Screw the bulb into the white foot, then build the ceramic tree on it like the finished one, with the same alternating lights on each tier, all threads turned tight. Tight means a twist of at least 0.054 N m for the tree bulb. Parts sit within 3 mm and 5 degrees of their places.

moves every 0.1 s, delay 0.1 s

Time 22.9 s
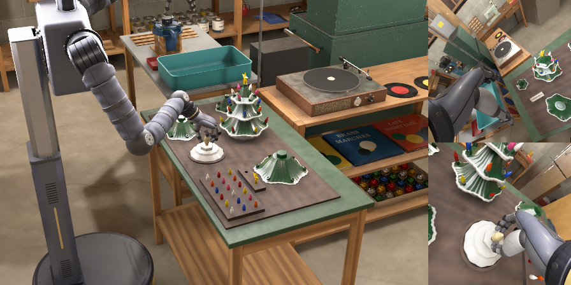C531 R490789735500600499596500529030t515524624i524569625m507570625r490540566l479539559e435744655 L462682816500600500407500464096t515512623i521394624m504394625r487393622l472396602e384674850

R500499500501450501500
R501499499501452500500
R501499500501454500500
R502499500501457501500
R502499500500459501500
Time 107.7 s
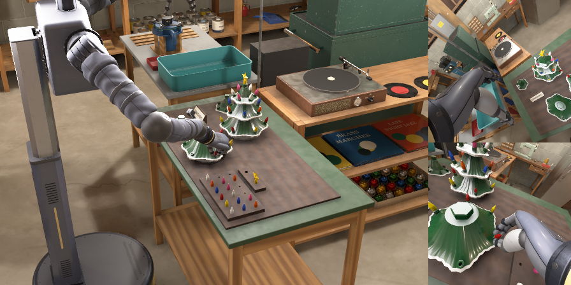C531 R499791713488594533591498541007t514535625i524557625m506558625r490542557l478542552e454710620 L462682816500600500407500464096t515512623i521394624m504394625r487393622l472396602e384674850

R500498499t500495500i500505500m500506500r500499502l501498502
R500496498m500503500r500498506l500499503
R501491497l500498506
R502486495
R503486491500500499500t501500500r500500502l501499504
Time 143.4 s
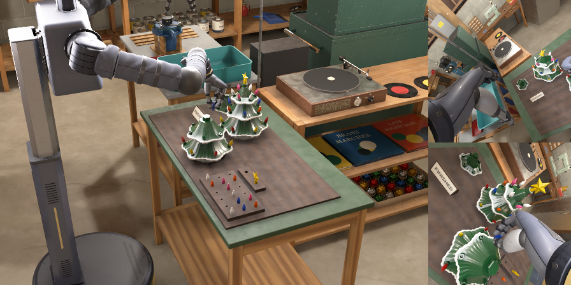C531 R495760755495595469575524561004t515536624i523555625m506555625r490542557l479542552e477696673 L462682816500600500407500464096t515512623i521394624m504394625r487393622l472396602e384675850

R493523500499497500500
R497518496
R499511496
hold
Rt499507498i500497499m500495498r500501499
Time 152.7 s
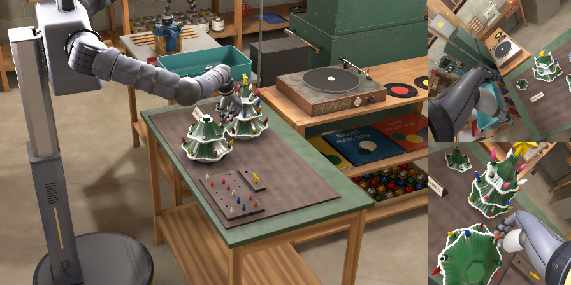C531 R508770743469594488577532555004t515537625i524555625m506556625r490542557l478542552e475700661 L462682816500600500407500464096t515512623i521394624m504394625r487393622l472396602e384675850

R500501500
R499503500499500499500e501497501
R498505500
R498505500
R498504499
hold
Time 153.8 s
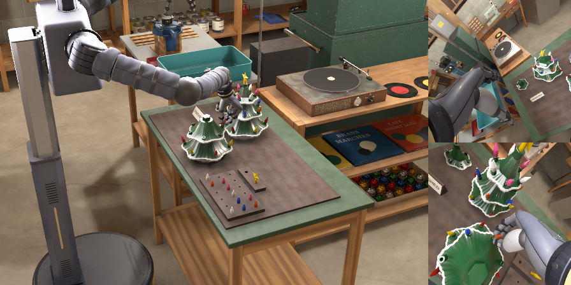C531 R507772742469594488577532555004t515537625i524555625m506556625r490542557l478542552e475700661 L462682816500600500407500464096t515512623i521394624m504394625r487393622l472396602e384675850

R499504499
hold
R499502500
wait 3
R499501499t500507498i499497499m499497499
Rt500502500i500499500m500499500
R500500500t500499500i500501500m500501500
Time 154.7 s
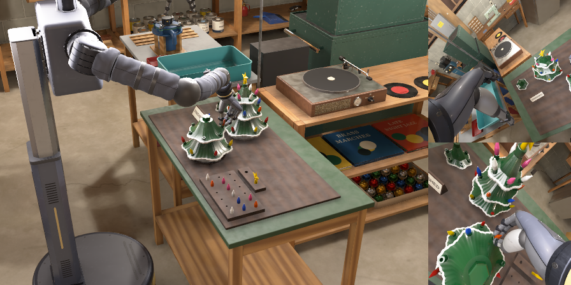C531 R507773742470594488577532555004t515537624i523555625m506556626r490543556l478542551e475701661 L462682816500600500407500464096t515512623i521394624m504394625r487393622l472396602e384675850

Rt500498500i500502500m501502500
R500500500t500497500i500504500m500504500
R500499500t500496500i500504500m500504500
R500498500t500495500i500506500m500506500r500499502l500498503
R501496500t500497499r500498506l500499503
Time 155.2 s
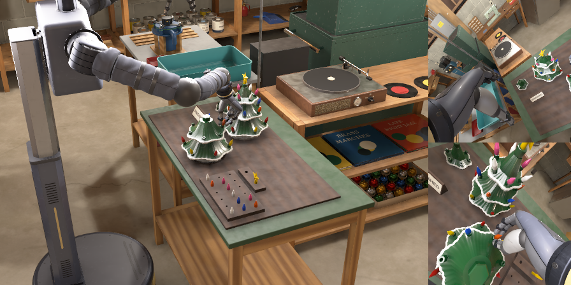C531 R507773742469594488577532555013t515532625i524559625m507560626r490543556l478542551e475701661 L462682816500600500407500464096t515512623i521394624m504394625r487393622l472396602e384675850

R503491501m500502499r500498506l501498505
R505486501r500499503l500500503
R507486498r500500502l500500503
R507489492500501500500r500500502l500500502
R509496481501504499500
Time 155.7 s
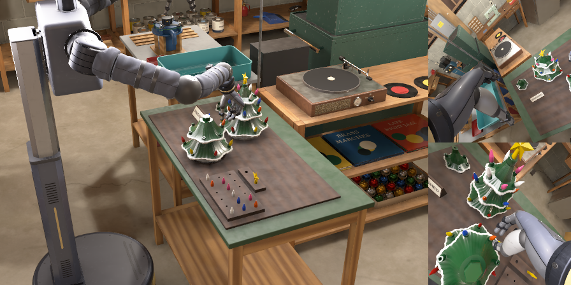C531 R509767742470594488577532555018t515530624i524563625m507563625r490541563l478540557e476698661 L462682816500600500407500464096t515512623i521394624m504394625r487393622l472396602e384675850

R511503469501506497500r500500502
R513509458501509496500r500500502l501500501
R514511452502511495500e491500462
R514512449502512495500e489498461
R513514449501512495500l500499501e487499463
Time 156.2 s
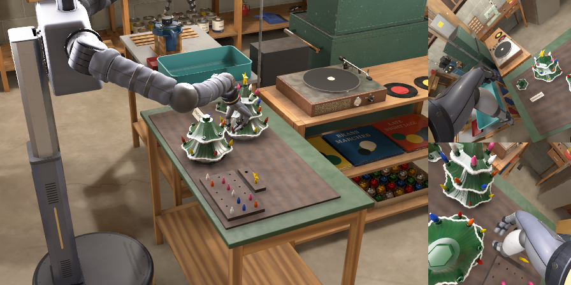C531 R516770722475597495587525543018t515530624i524563625m507563625r490540566l479540559e473698646 L462682816500600500407500464096t515512623i521394624m504394625r487393622l472396602e384674850

R511515450500512495500e486501467
R509515449500512494500e484501467
R506514448500513494500e483500468
R503514448500513495500e482499470
R500514448500512495500
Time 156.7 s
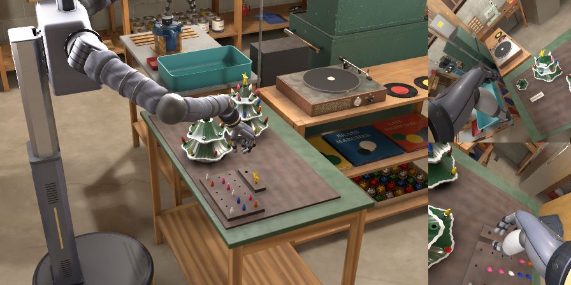C531 R522779691485599501597515518018t515530624i524563625m507563625r490540566l478539560e463698624 L462682816500600500407500464096t515512623i521394624m504394625r487393622l472396602e384674850

R498514449499512494500
R496514449499512494500
R495514449499512495500
R494515449499512495500
R494516452498512495500
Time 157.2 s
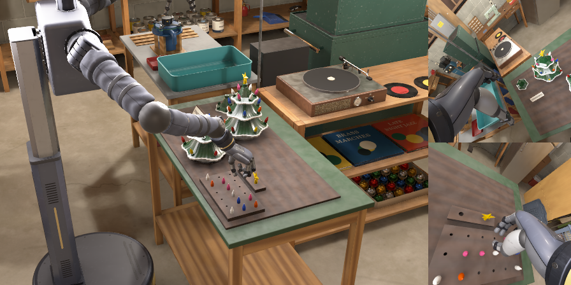C531 R521786666494600502600506498018t515530624i524563625m507563625r490540566l478539560e454697612 L462682816500600500407500464096t515512623i521394624m504394625r487393622l472396602e384674850

R494516460498509496500
R495515469499506497500e493498493
R498516481
R500517493500501500500
R499517499
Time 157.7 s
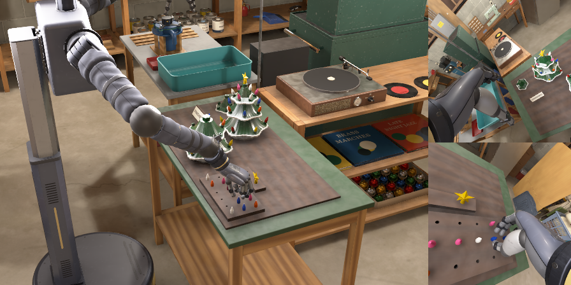C531 R519795649500600500599500486018t515530624i524563625m507563625r490540566l478539560e449697607 L462682816500600500407500464096t515512623i521394624m504394625r487393622l472396602e384674850

R499514500
R500508500
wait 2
R499500500
Rt500503500i500496500m500496500
hold
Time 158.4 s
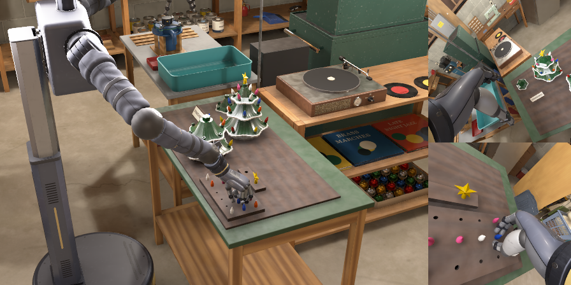C531 R519800649500600500599500485018t515530624i524563625m507563625r490540566l478539560e449701609 L462682816500600500407500464096t515512623i521394624m504394625r487393622l472396602e384674850

Rt500503500i500495500m500495500
Rt500503500i500495500m500495500
Ri500495500m500495500
Rt500503501i500495500m499495500
Rt500499501i500494500m499500500
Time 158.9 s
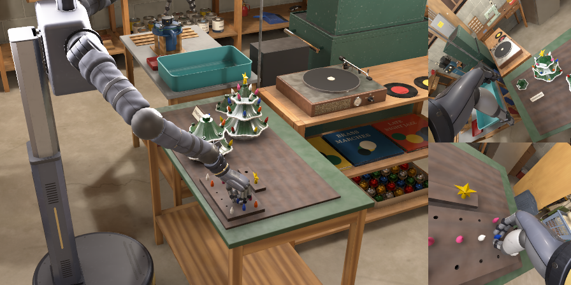C531 R519800649500600500599500485008t515534624i524557626m507557625r490540566l478539560e449701609 L462682816500600500407500464096t515512623i521394624m504394625r487393622l472396602e384674850

Rt500502499i499498499m500499499
Rt501507497i499497498m500497498r500500497l501501498
Ri499499499m500497499
Rt501504499m500498499r500500497l501500497
Rt500503499i499498499r500500497l500500498
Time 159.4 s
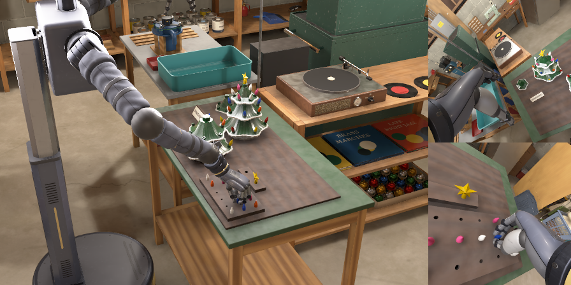C531 R519800649500600500599500485005t515535624i524555625m506555625r490540564l479540558e449701609 L462682816500600500407500464096t515512623i521394624m504394625r487393622l472396602e384674850

R500499500l500500498
R500493500t500504499r500500497l500500498
R500486501
R499482507501499500500r500501498l500501498
R498481515501497500500
